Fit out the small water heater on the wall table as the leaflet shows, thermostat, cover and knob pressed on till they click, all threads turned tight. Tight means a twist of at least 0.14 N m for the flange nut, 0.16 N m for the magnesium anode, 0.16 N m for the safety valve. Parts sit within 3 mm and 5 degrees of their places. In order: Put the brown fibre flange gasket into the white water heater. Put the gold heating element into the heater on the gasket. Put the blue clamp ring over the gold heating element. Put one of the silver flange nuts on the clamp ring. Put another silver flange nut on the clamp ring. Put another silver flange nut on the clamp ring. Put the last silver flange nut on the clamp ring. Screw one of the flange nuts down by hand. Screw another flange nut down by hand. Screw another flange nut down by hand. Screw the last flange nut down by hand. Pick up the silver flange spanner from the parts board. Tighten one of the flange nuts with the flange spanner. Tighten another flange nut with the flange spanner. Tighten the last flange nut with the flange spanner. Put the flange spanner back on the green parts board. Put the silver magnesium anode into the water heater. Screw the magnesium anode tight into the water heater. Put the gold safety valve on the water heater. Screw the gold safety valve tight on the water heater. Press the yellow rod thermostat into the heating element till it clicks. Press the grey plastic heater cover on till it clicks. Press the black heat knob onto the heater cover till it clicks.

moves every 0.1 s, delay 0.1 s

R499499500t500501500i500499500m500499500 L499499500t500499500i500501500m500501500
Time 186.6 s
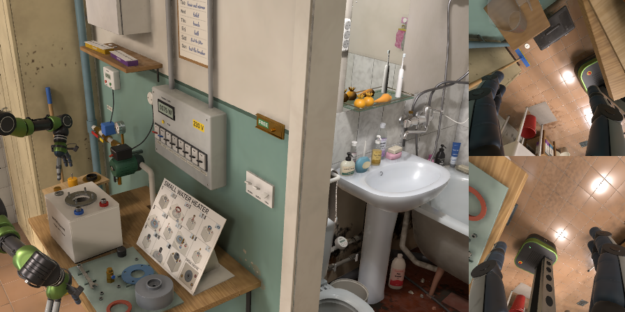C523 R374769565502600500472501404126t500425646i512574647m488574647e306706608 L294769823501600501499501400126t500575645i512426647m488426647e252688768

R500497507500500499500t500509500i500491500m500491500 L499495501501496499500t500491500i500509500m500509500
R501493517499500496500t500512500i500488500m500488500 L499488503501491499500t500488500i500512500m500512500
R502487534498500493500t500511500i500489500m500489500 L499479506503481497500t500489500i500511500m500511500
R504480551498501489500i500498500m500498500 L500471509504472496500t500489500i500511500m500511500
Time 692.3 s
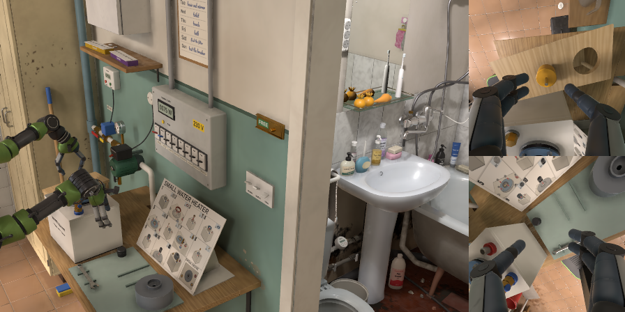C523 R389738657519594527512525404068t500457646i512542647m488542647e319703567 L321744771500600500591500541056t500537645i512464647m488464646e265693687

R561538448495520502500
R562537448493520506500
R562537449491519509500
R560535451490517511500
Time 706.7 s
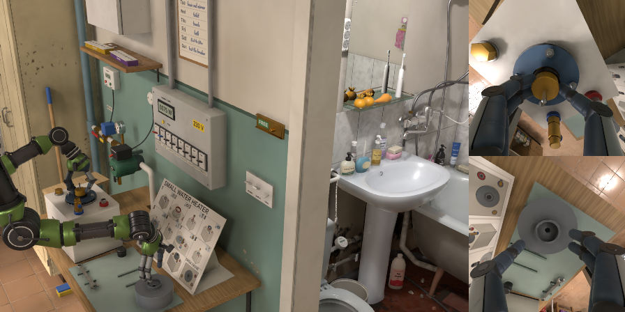C523 R433769622500600500466500406068t500457646i512542647m488542647e345702580 L348739714498600500600502494033t500525644i512475647m488475647e264701664

L498498500
L499500500t500484495i500514496m500513496
Lt500494499i500505499m500504499
Lt500501500i500499500m500499500
Lt500502500i500498500m500498500
Lt500503500i500497500m500497500
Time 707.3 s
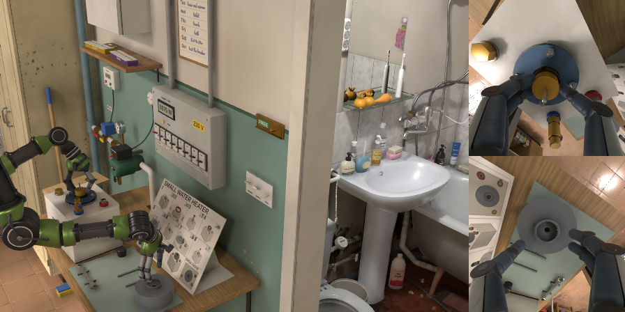C523 R433769622500600500466500406068t500457646i512542647m488542647e345702580 L348739714498600500600502494037t500527645i512473647m488473647e264701663

Lt500504500i500496500m500496500
Lt500507500i500493499m500493499
Lm500494500
L498500499i500497500m500496500
Li500499500m500499500
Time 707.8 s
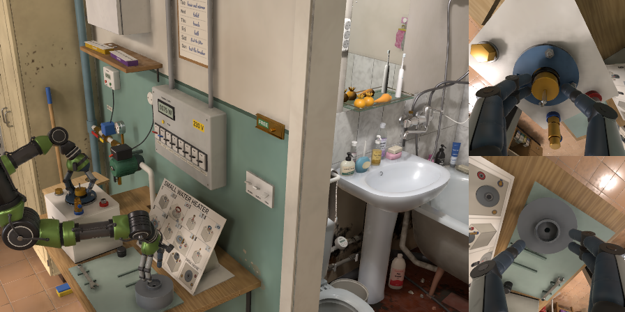C523 R433769622500600500466500406068t500457646i512542647m488542647e345702580 L348739715498600500600502494049t500533645i512467647m488467646e264701664

Lt500501501
hold
hold
L499487500
L498474500
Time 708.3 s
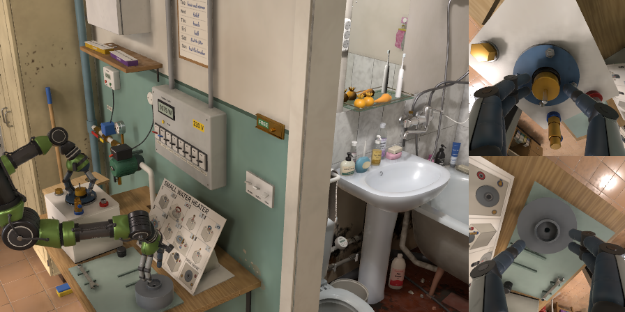C523 R433769622500600500466500406068t500457646i512542647m488542647e345702580 L348739714498600500600502494052t500535646i512466647m488466646e264701663

L496460502502499498500
L491455505504498496500
L480461514507496493500
L467473524510493490500
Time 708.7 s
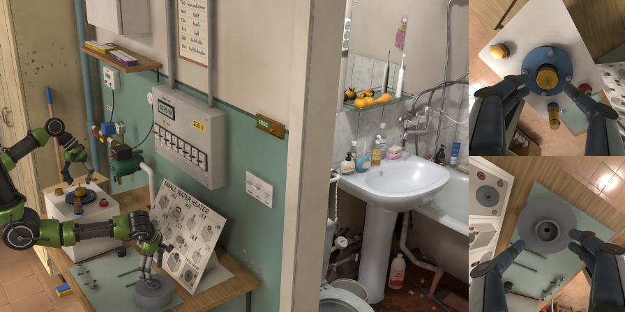C523 R433769622500600500466500406068t500457646i512542647m488542647e345702580 L347727715501600503600500495052t500535646i512466647m488466646e265700664

L451487536513491489500
L440496545516488488500
L433501551516487489500
L431504553516485491500
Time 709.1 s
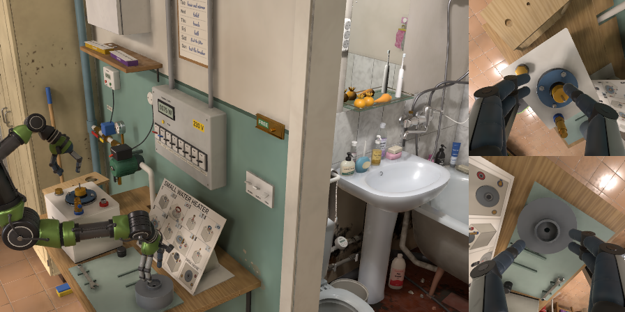C523 R433769622500600500466500406068t500457646i512542647m488542647e345702580 L332723727512598517599487504052t500535646i512466647m488466646e255703659

L431505555514485493500
L431505555511484495500
L432504556508485497500
L432505555504485498500
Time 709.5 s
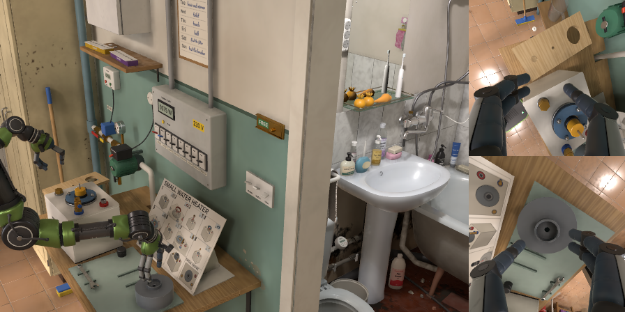C523 R433769622500600500466500406068t500457646i512542647m488542647e345702580 L310724745516593533596478518052t500535646i512466647m488466646e247704651

L436504552501487499500
L441504548498489500500
L450503541497491501500
L459502533496494501500
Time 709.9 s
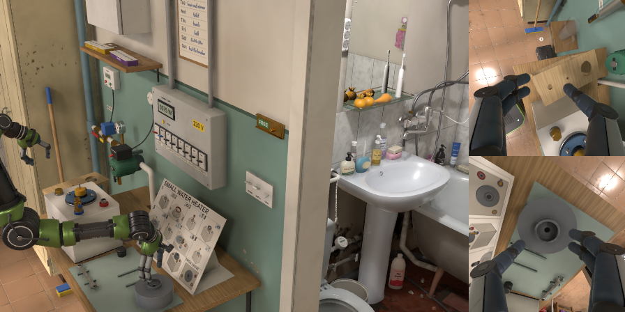C523 R433769622500600500466500406068t500457646i512542647m488542647e345702580 L290725762512593536592476531052t500535646i512466647m488466646e247704655

L471501523497496501500
L480500515498497501500
hold
L494499503
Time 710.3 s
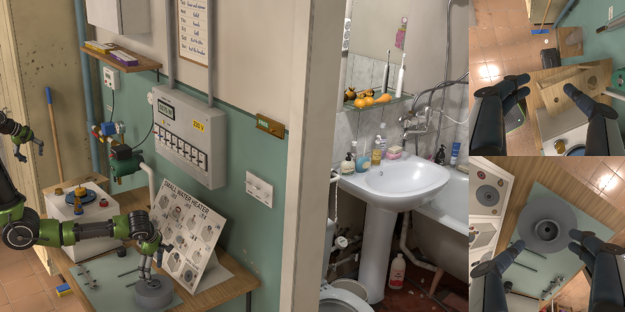C523 R433769623500600500466500406068t500457646i512542647m488542647e345702580 L281726769510594533591478536052t500535646i512466647m488466646e247703662

L497499500500500500500
hold
hold
hold
hold
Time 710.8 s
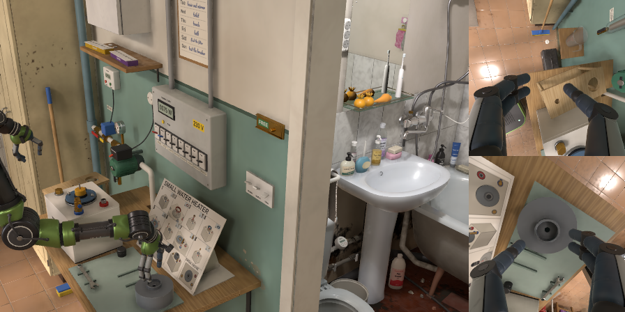C523 R433769622500600500466500406068t500457646i512542647m488542647e345702580 L280726770510594533591478536052t500535646i512466647m488466646e247703663

L500499499
L501499499
hold
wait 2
R500509499 L499500499
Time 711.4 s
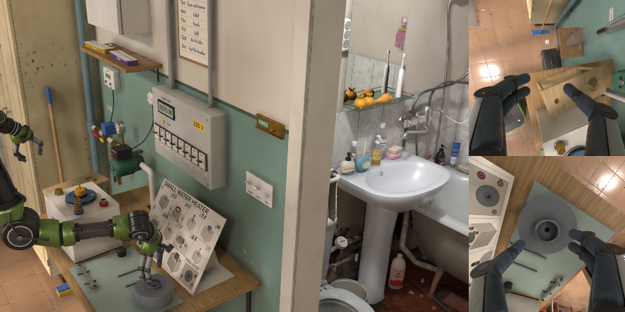C523 R433769622500600500466500406068t500457646i512542647m488542647e345702580 L280726770510594533591478536052t500535646i512466647m488466646e247703663

R500519499500501500500
R500527499
R500528499
R500523499
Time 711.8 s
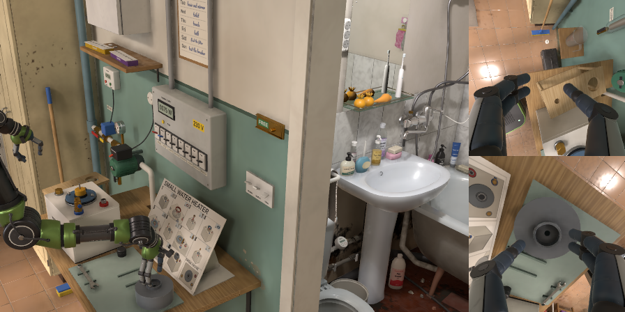C523 R433775622500600500465500406068t500457646i512542647m488542647e346702580 L280726770510594533591478536052t500535646i512466647m488466646e247703663

R500517499
R499510499500500499500
hold
hold
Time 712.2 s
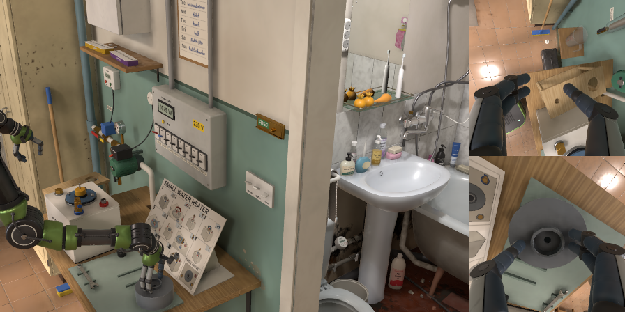C523 R433781622500600500465500406068t500457646i512542647m488542647e347701581 L280726770510594533591478536052t500535646i512466647m488466646e247703663

hold
hold
hold
Rm500501500
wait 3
Rt500504500i500496500m500496500
Rt500512500i500488500m500488500
hold
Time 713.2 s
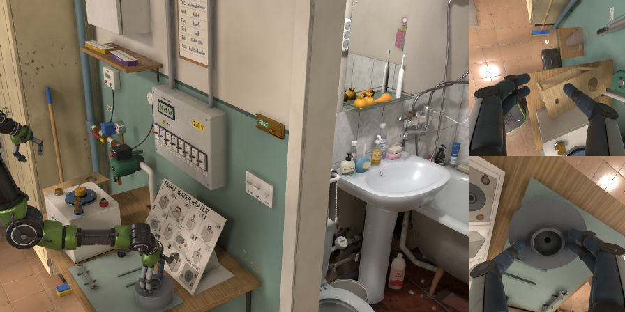C523 R433781622500600500465500406068t500457646i512542647m488542647e347701581 L280726770510594533591478536052t500535646i512466647m488466646e247703663

R499501500t500512500i500488500m500488500
Rt500504500i500496500m500497500
Rt500508498i500495499m500494499
Rt500516495i500489497m500487497
Rt500522493i500484496m500482496
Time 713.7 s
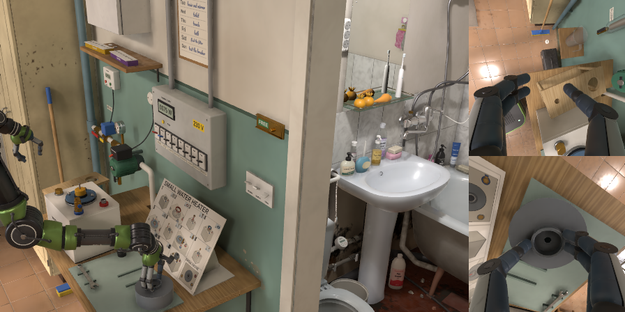C523 R433781622501600500465500406048t500468646i512532647m488532647e347701581 L280726770510594533591478536052t500535646i512466647m488466646e247703663

Ri500484496m500483496
Rt500522494i500482496m500481496
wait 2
R499498499
R499494499
R498485500501499499500
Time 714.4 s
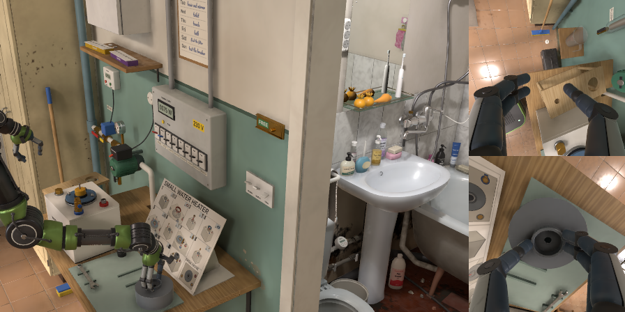C523 R433781623500600500465500406045t500469645i512531646m488531646e347701581 L280726770510594533591478536052t500535646i512466647m488466646e247703663

R496475502501498497500
R488463510503496494500
R479455520505493491500
R467450532506490488500
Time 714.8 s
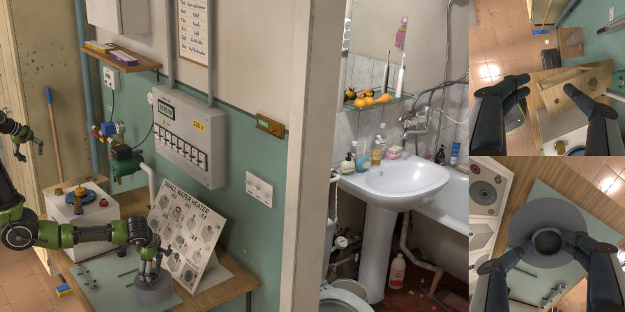C523 R431773624504600502468503405045t500469645i512531646m488531647e344702580 L280726770510594533591478536052t500535646i512466647m488466646e247703663

R459449542507488487500
R453450547508486488500
R451450550509485489500
R451450550508484491500
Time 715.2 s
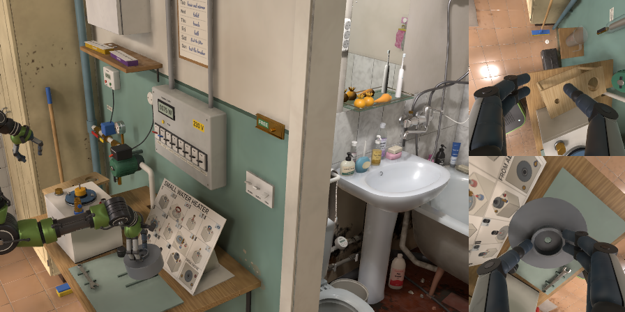C523 R419757638517598510482514403045t500469645i512531646m488531647e330704576 L280726770510594533591478536052t500535646i512466647m488466646e247703663

R452450551508483492500
R452450551507482494500
R452450551505481496500
R452449551503481498500
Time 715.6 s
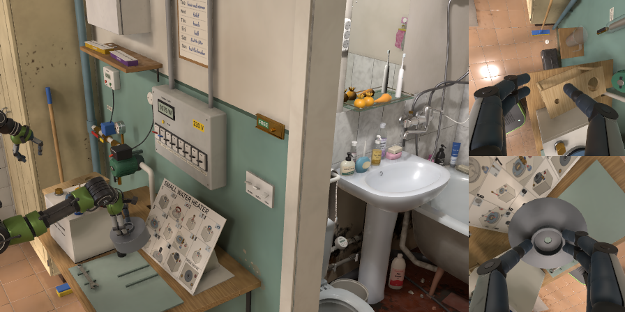C523 R403741654523595522502522402045t500469645i512531646m488531647e324704572 L280726770510594533591478536052t500535646i512466647m488466646e247703663

R452449551502481499500
R453449552500481501500
R452450552498481502500
R451454554496481504500
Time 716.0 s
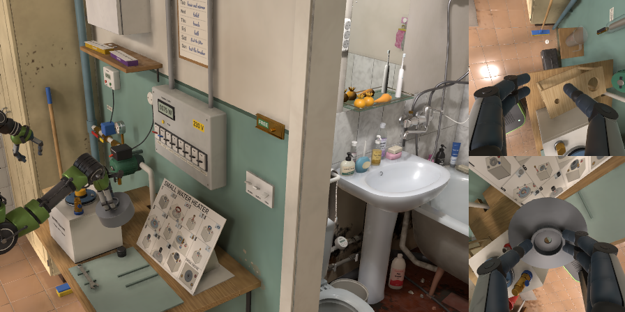C523 R388725671519594527522523405045t500469645i512531646m488531647e327704575 L280726770510594533591478536052t500535646i512466647m488466646e247703663

R450459556494482504500
R447467559491483505500
R445474562489483505500
R445480561488484505500
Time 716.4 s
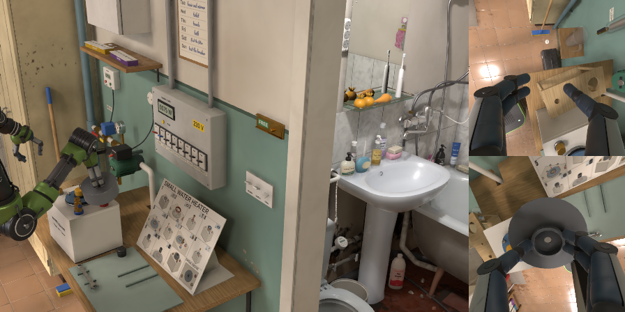C523 R371713689510597523540517410045t500469645i512531646m488531647e336702590 L280726770510594533591478536052t500535646i512466647m488466646e247703663

R447483559488486505500
R453486552488488504500
R460490543489491503500
R469498532491492503500
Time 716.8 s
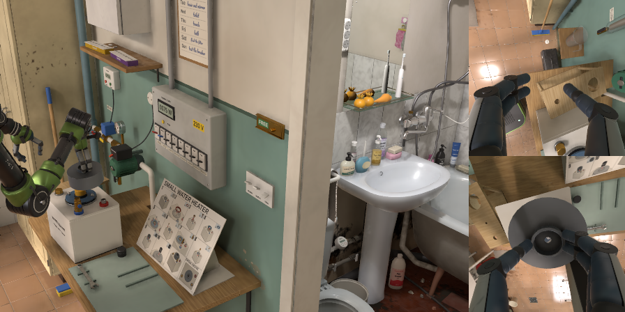C523 R355708708503599510553507415045t500469645i512531646m488531647e339695612 L280726770510594533591478536052t500535646i512466647m488466646e247703663

R478506523492494502500
R487512513494496502500
R493515507496497501500
R497511502
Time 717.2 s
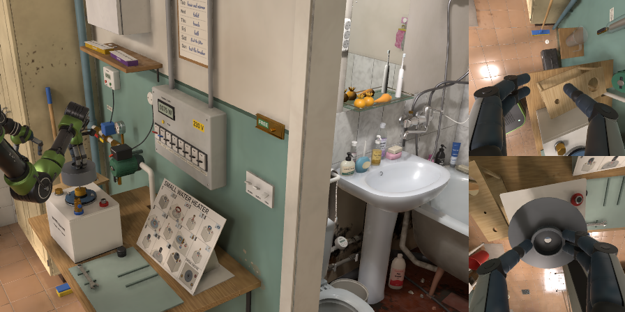C523 R347710715501600501558500418045t500469645i512531646m488531647e339689623 L280726770510594533591478536052t500535646i512466647m488466646e247703663

hold
hold
hold
hold
hold
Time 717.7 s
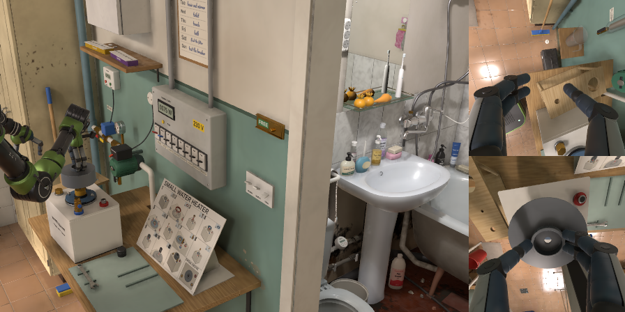C523 R347712716500600500559499419045t500469645i512531646m488531647e338689623 L280726770510594533591478536052t500535646i512466647m488466646e247703663

hold
hold
R500499498
R500499497
hold
R501499497
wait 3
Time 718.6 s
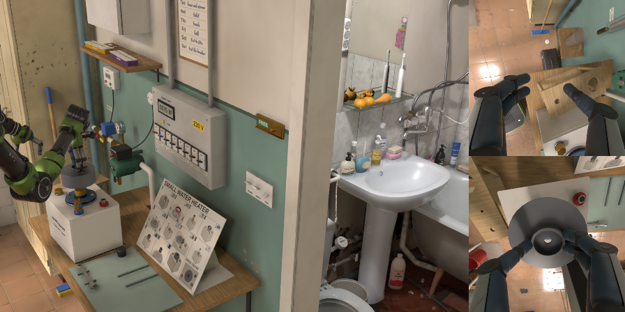C523 R347712715500600500559500419045t500469645i512531646m488531647e339689623 L280726770510594533591478536052t500535646i512466647m488466646e247703663

R499500498
R499503497
R499512497500500501500
R500522497
R500529498
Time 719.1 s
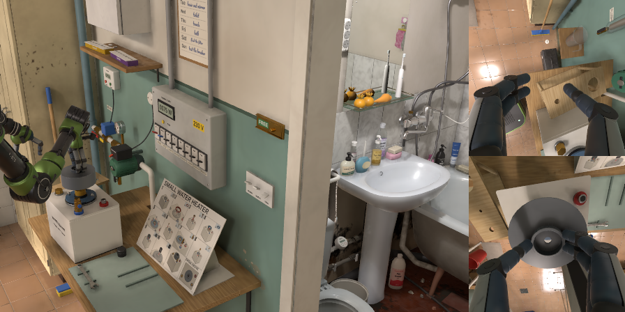C523 R347715715500600500559500419045t500469645i512531646m488531647e338690623 L280726770510594533591478536052t500535646i512466647m488466646e247703663

R500532498
R500528498
R500522498
R500512498
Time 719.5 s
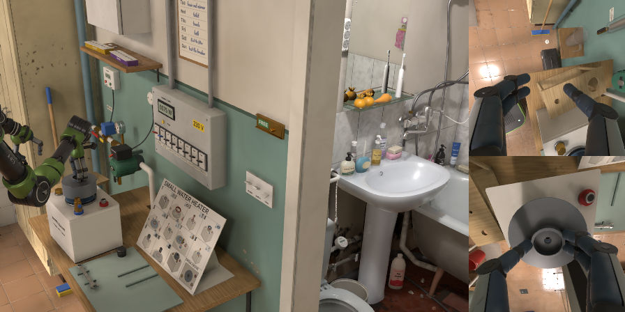C523 R347725715499600499559500419045t500469645i512531646m488531647e338691620 L280726770510594533591478536052t500535646i512466647m488466646e247703663

R500506498
hold
hold
hold
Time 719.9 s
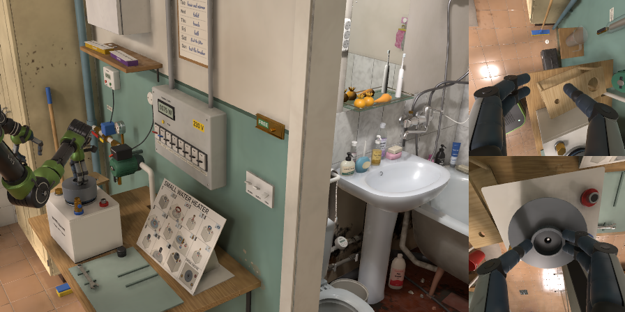C523 R347727715500600500559500419045t500469645i512531646m488531647e338692619 L280726770510594533591478536052t500535646i512466647m488466646e247703663

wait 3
R499500498
R499503498
R499506498
R500508498
R500509498
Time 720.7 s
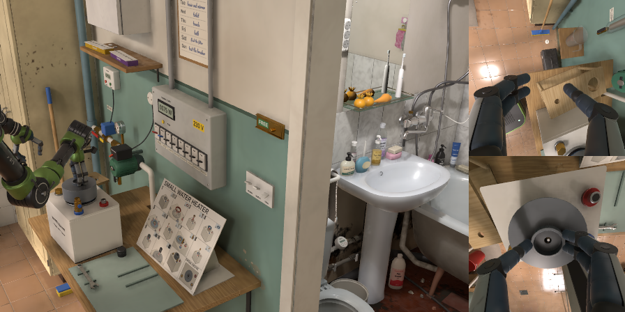C523 R347728715500600500559500419045t500469645i512531646m488531647e338692619 L280726770510594533591478536052t500535646i512466647m488466646e247703663

R500509498
R500509498
R500506499
hold
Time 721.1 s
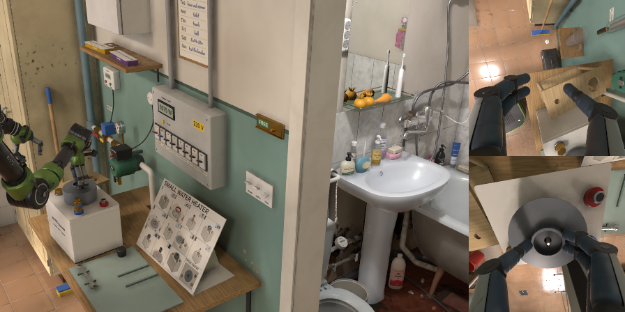C523 R347732715500600500559500419045t500469645i512531646m488531647e337692618 L280726770510594533591478536052t500535646i512466647m488466646e247703663

hold
hold
R500502498t500520495m500481495
R500505498
R500507498
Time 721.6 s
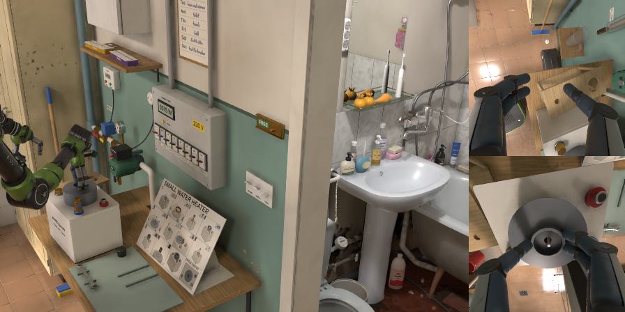C523 R347732715500600500559500419045t500469645i512531646m488531646e337692618 L280726770510594533591478536052t500535646i512466647m488466646e247703663

R500510498
R500512498
R500515498500500500500
Rt500522493i500483496m500483496
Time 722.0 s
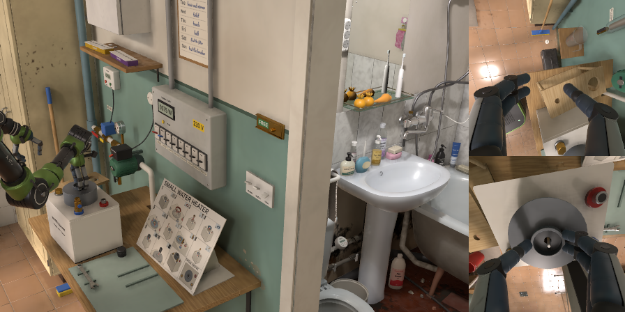C523 R347733715500600500559500419045t500469645i512531646m488531646e337692618 L280726770510594533591478536052t500535646i512466647m488466646e247703663

hold
hold
hold
hold
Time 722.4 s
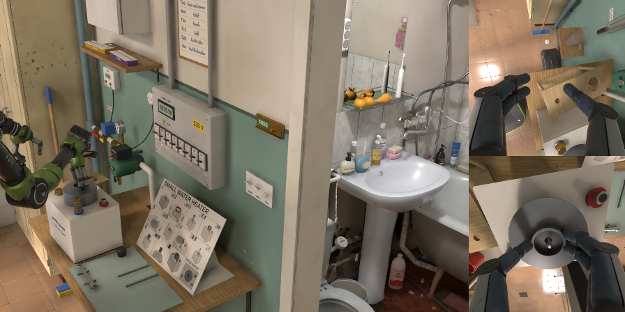C523 R347733715501600500559500419045t500470644i512532646m488532646e337692619 L280726770510594533591478536052t500535646i512466647m488466646e247703663

R501509497
R501505497
R500500497
R500496497
R500495497
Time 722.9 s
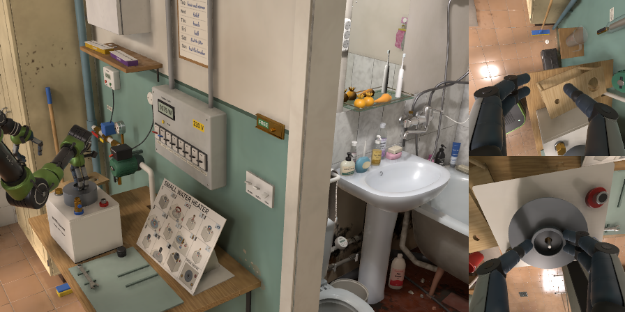C523 R347733715500600499559499419045t500470644i512532646m488532646e337692619 L280727770510594533591478536052t500535646i512466647m488466646e247703663

hold
hold
hold
R500498497
